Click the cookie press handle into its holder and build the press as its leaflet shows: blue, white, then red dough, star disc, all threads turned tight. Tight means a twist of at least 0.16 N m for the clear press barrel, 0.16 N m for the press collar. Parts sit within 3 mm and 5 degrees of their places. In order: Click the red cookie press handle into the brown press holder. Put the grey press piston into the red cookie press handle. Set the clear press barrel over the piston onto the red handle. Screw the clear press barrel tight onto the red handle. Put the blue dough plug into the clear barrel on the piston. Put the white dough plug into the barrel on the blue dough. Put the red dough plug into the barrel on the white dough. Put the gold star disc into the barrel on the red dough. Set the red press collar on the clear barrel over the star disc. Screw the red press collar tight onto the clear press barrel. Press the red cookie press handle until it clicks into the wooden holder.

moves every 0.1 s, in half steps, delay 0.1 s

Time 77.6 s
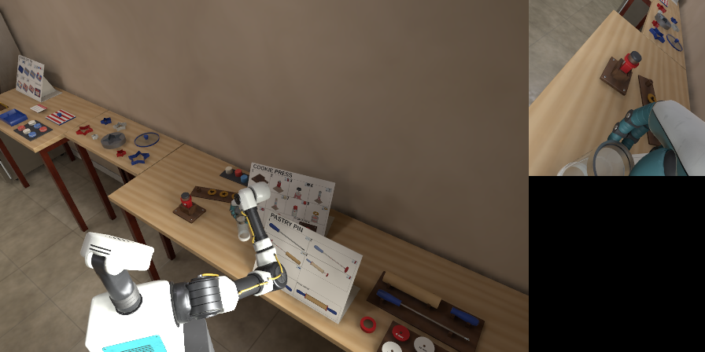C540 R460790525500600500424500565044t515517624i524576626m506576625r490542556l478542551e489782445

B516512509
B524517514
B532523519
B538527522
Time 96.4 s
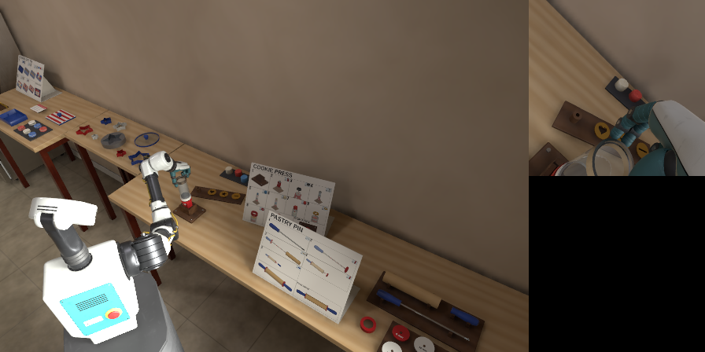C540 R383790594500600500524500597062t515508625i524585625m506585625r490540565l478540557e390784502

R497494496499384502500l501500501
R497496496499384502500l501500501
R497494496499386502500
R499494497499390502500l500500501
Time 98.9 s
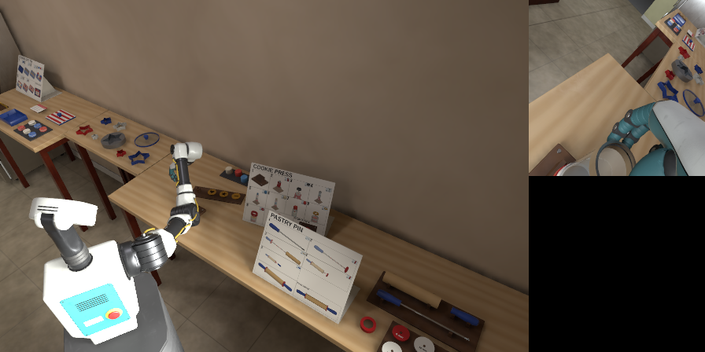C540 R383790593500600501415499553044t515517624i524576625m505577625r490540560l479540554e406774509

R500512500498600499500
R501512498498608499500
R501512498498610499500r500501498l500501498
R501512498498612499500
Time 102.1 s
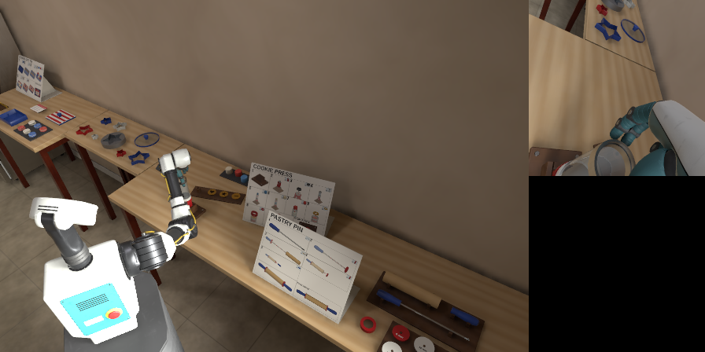C540 R383790593502600500437501578062t515508624i524585626m506585625r490540566l478539559e404779506

R499494497500400504500
R499494497500418504500
R498494495501448503500
hold
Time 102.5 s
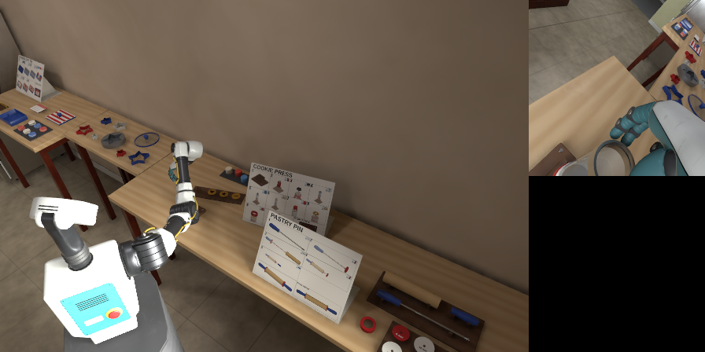C540 R383790594500600500405500531062t515508624i524585626m506585625r490540566l478539559e404766513

hold
Rt500505500i500496500m500495500
Ri500495500
Rt500505500m500495500
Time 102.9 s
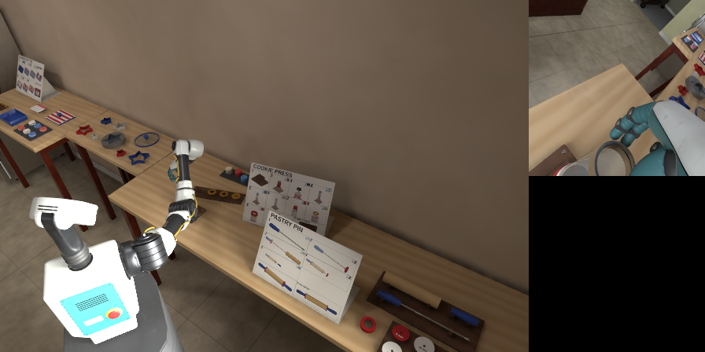C540 R383790593500600501405500530056t515511624i524582626m506582625r490540566l478539559e404765513

Rt500505500i500495500m500495500
Rt500504500i500495500m500495500
R497496496t500504500i500495500m500495500
Rt500499500i500494500m500501500
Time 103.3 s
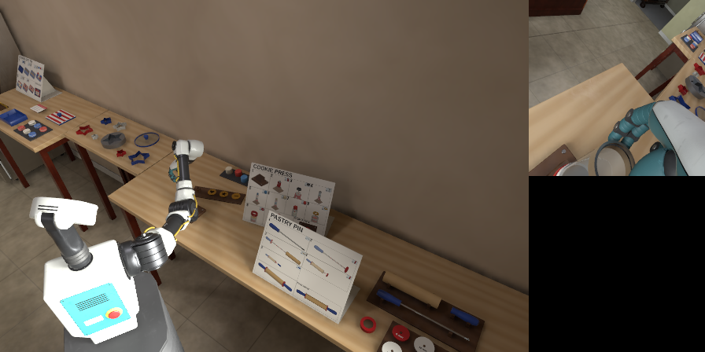C540 R383790593500600500405500530049t515513624i524576626m506578626r490540566l478539559e404765513

Rt500505499i499497499m500497499
Rt501522496i499490498m500489497r500500498l501500499
Rt503538489i498484496m499482494r500500497l501500497
Rt504543486i498480495m499480493
R499504497500514500500t504542486i498478495m499478493r500500497
R499510497500530500500r500500497l500500498
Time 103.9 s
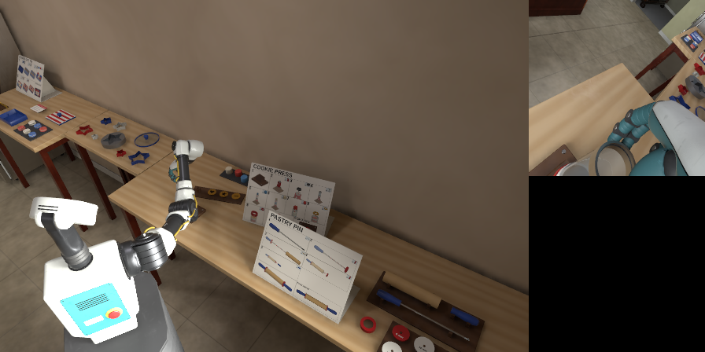C540 R383790594500600500405500531044t515517624i524576625m505577625r490540564l479540557e404766513

R500512496498546499500l500500498
R499512497498558499500r500500497l500501498
R501512498498576499500
R501512498498590499500r500500497l500501498
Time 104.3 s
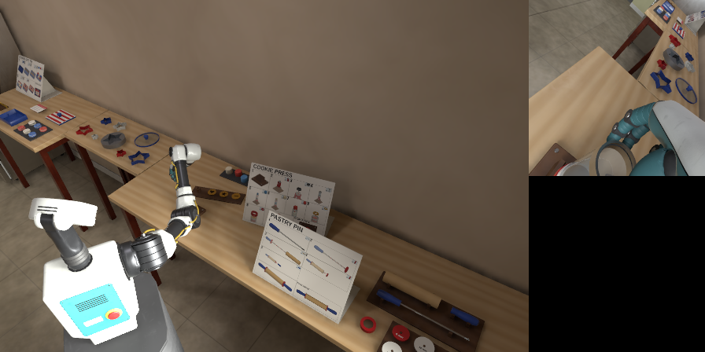C540 R383791594500600501421500561044t514517624i525575625m505577625r491540560l479540554e406776508

R499512497498598499500
R500512496498600499500
R500512496500600500500r499501498l500501498
R502512496498600499500
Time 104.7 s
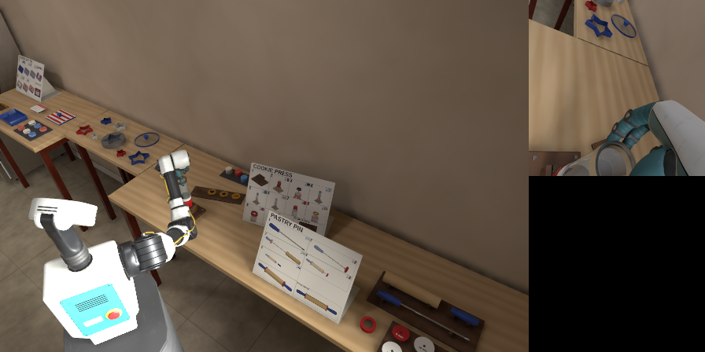C540 R383791594499600501477499597044t514517624i525575625m505577625r491540558l479541553e397784503

R501512498498600499500
R501512498496598498500t506542485r500502499
R500512496496600498500
R500512496496598498500
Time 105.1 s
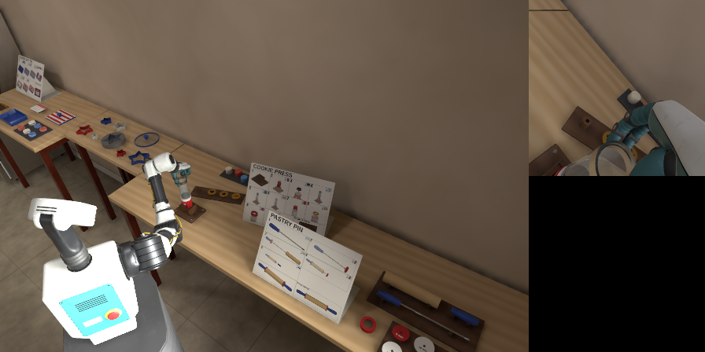C540 R383791594499600501545500589044t515517624i525575625m505576625r490542556l478542551e382781503

R498512495499586497500
R500512496499572497500
R501512494498546499500
hold
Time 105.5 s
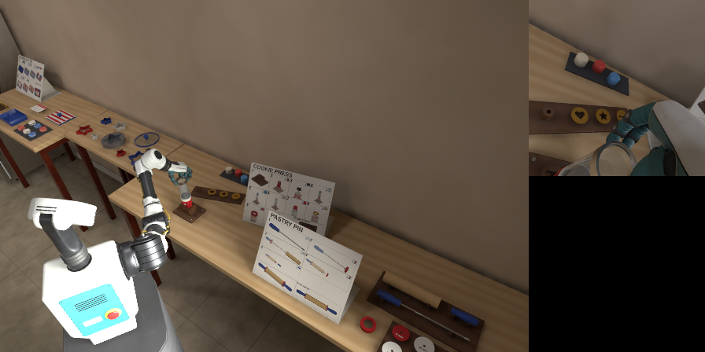C540 R383791594500600502585500553043t510517624i526574625m506577625r490543556l478542551e375773507

Rt512542486
hold
hold
R499504493t506525495i497488498m500488497
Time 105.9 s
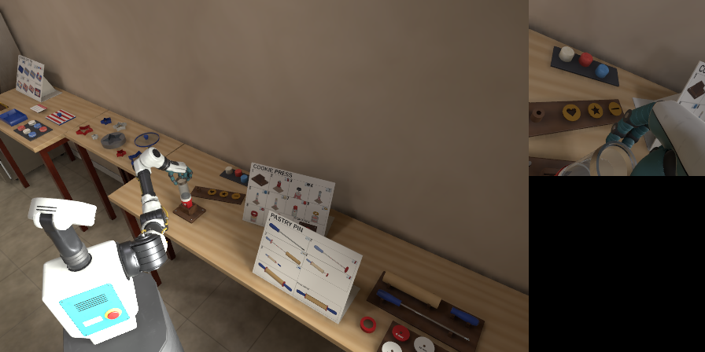C540 R383791594500600501587500549043t512517624i526574625m506577625r490543556l478542551e374772507

R498496495t499503500i500499500m500499500
R500496496t499498500i500502500m500502500
Rt499497500i500504500m500504500
R499496493t501491499i500509500m500509500r500499502l500499501
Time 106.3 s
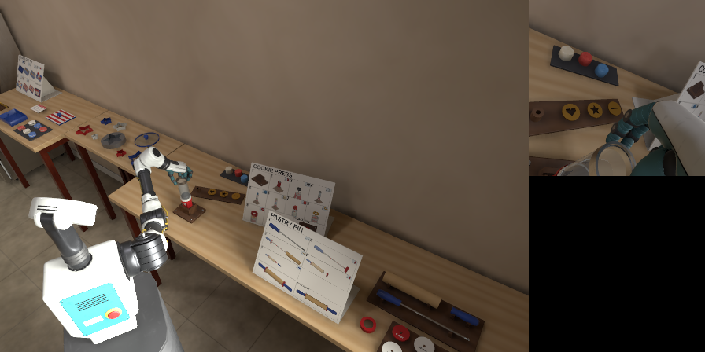C540 R384791594500600500587500549048t511514624i526576625m506579625r490543556l478542551e374772507

Rt503490500i499511500m500510500r500499504l500498504
Rt504494500i498507500m500504500l501497504
R499492497t503502501i498500500m500498500r500499506l501499505
R498478499m500496500
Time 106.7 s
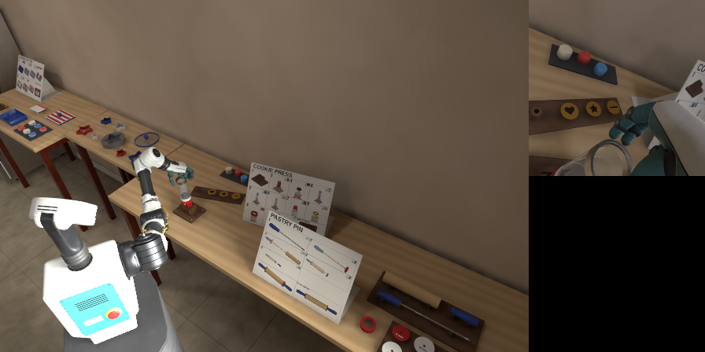C540 R384790593500600500587500549066t514505624i525586626m506587625r490541560l478539555e374772507

R502462496t501504500r500499505l500500503
R514452494500494500500r500500502
R534454491499488502500r500500502l500500502
R563474488500478504500
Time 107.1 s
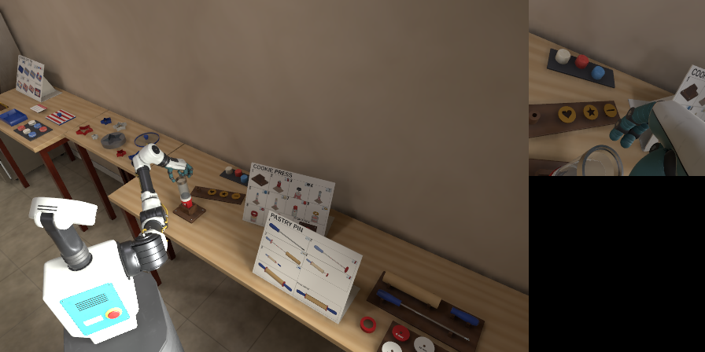C540 R385784593500600500586500551058t515510624i524583626m506584625r490540565l478539558e376770509

R584500486500470504500
R598524481499464502500
R595532478499464502500
R589536477500464500500
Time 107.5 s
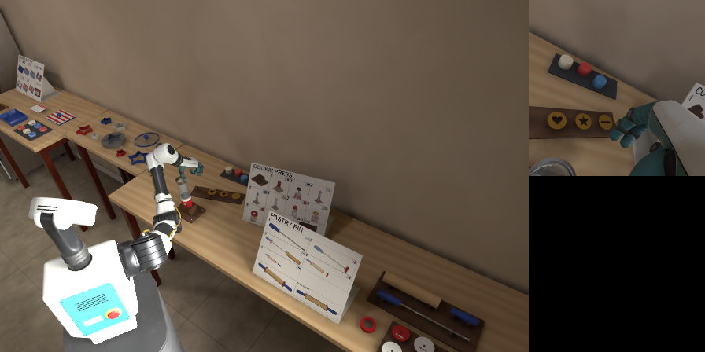C540 R403785591497600499573503568058t515510624i524583626m506584625r490540566l478539559e395780505

R582538477501466498500
R568534477502470496500
R556528480502476496500
R541522486501482498500
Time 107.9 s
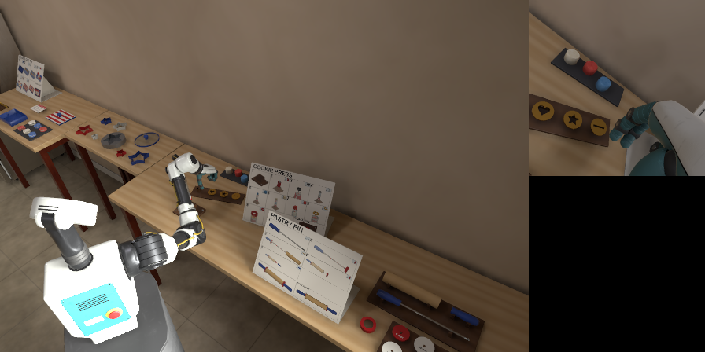C540 R419793586499600499556501583058t515510624i524583626m506584625r490540566l478539559e417787497

R531516489503486499500
R517506493
R505500496500498500500
hold
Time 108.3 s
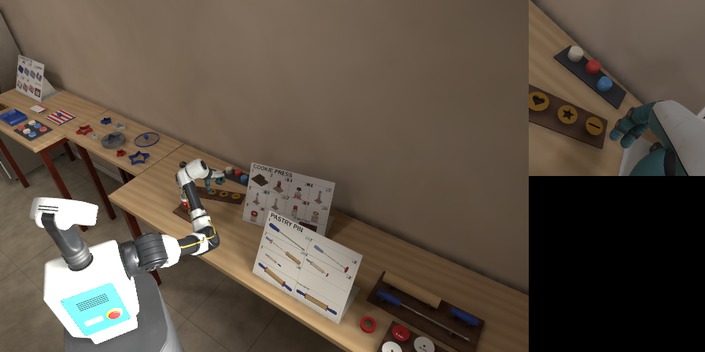C540 R425797585500600500549500587058t515510624i524583626m506584625r490540566l478539559e425787493

hold
hold
B502497501
B507490506
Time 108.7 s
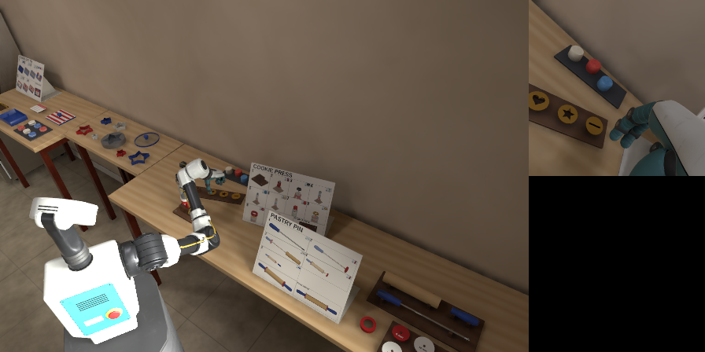C540 R425797585500600500549500587058t515510624i524583626m506584625r490540566l478539559e424787494

B515479511
B523469517
B529460521
B533454525
